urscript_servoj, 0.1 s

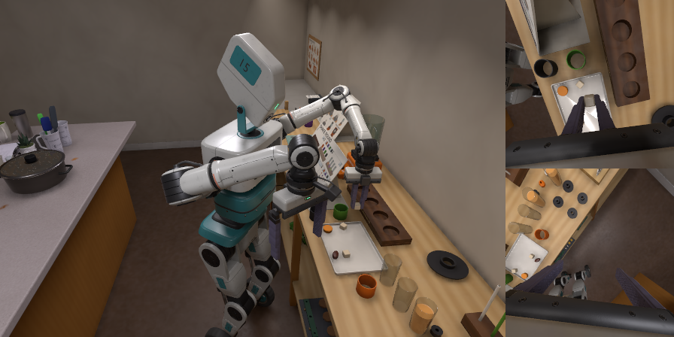R joints 146 52 -121 84 -60 109 -127, 430 -360 361, 0 0 -100, -42 -91 0, 128. L joints 124 30 -126 98 -62 70 -6, 469 159 147, 0 -1 -100, 87 50 0, 24. Torso joints 388. Base. Camera 651 -913 932, -46 73 -51, 85 52 -2
servoj([2.5419, 0.9093, -2.1133, 1.4693, -1.0454, 1.8944, -2.2229]) # right
rq_move(0) # right
servoj([2.1602, 0.5219, -2.2013, 1.7139, -1.0855, 1.2265, -0.1019]) # left
rq_move(207) # left
set_torso([0.388])
set_base([0.000, 0.000, 0.0000])

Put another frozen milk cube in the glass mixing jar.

servoj([2.5426, 0.9083, -2.1132, 1.4687, -1.0458, 1.8951, -2.2230]) # right
servoj([2.2325, 0.6436, -2.1960, 1.7452, -1.0797, 1.3270, -0.1726]) # left
rq_move(213) # left
set_base([0.000, 0.000, 0.0002])
